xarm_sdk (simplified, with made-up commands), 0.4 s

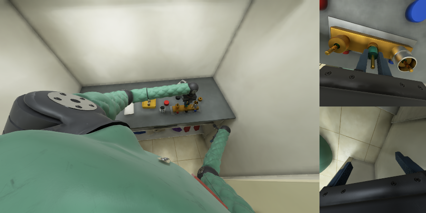R 732 -233 577, 0 0 -100, 95 -30 0, 110. L 727 154 886, 0 0 -100, 67 -74 0, 23. Base. Head 34 55. Camera 123 43 1677, 46 32 -83, 56 -83 0
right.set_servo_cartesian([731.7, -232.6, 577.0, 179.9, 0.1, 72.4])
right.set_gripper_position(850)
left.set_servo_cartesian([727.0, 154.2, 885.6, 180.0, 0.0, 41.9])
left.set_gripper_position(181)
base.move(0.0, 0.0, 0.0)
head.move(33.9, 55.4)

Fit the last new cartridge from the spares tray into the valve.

right.set_servo_cartesian([731.8, -232.6, 577.0, 179.9, 0.1, 72.4])
left.set_servo_cartesian([726.4, 154.0, 867.9, 180.0, 0.2, 41.9])
left.set_gripper_position(0)
base.move(0.0, 0.1, 0.0)
